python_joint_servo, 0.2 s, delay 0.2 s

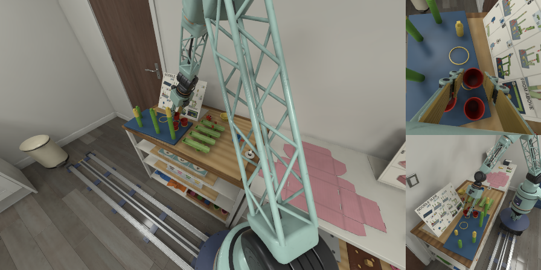R joints -1 36 109 58 13 -79, 910 82 104, 45 21 -87, 42 -91 0, 53. Torso joints 31. Base. Head -20 43. Camera 58 182 666, 69 -25 -68, -34 -94 0
arm.servo_j([-0.018, 0.631, 1.899, 1.017, 0.235, -1.372])
arm.gripper.move(0.053)
torso.move(0.031)
base.move(0.000, 0.000, 0.000)
head.move(-0.348, 0.752)

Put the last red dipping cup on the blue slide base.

arm.servo_j([-0.020, 0.628, 1.914, 1.066, 0.238, -1.413])
arm.gripper.move(0.049)
